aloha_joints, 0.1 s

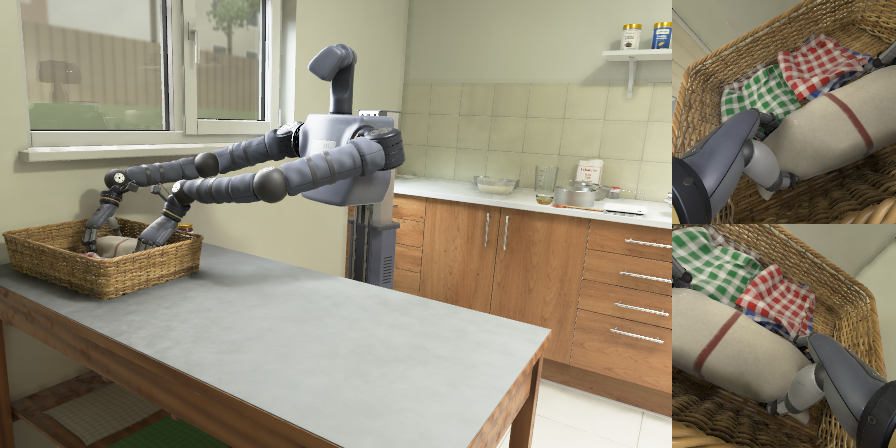R joints 62 45 -62 51 89 -60 -20, 652 -383 33, -20 11 -97, 93 35 -16, 77, tips 11 1 125, 20 95 124, 4 91 125, -12 87 121, -27 88 109. L joints 72 -15 -92 53 44 -71 104, 582 -197 32, -5 -30 -95, -92 -35 16, 60, tips 11 -9 124, 20 -87 125, 4 -81 125, -12 -77 122, -27 -80 109. Torso joints 681. Base. Camera 1057 1263 463, -61 -77 -21, -79 62 4
[1.250, -0.270, -1.613, 0.922, 0.767, -1.237, 1.816, 0.63, 0.011, -0.009, 0.124, 0.020, -0.087, 0.125, 0.004, -0.081, 0.125, -0.012, -0.077, 0.122, -0.027, -0.080, 0.109, 1.090, 0.787, -1.082, 0.888, 1.554, -1.052, -0.354, 0.81, 0.011, 0.001, 0.125, 0.020, 0.095, 0.124, 0.004, 0.091, 0.125, -0.012, 0.087, 0.121, -0.027, 0.088, 0.109, 0.681, 0.000, 0.000, 0.000]

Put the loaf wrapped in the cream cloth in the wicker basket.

[1.250, -0.274, -1.613, 0.916, 0.767, -1.232, 1.816, 0.47, 0.015, -0.014, 0.125, 0.021, -0.082, 0.125, 0.004, -0.081, 0.125, -0.013, -0.078, 0.122, -0.027, -0.080, 0.109, 1.090, 0.784, -1.086, 0.891, 1.553, -1.060, -0.349, 0.65, 0.015, 0.014, 0.126, 0.021, 0.083, 0.125, 0.005, 0.089, 0.125, -0.012, 0.087, 0.121, -0.027, 0.088, 0.109, 0.681, 0.000, 0.000, 0.000]
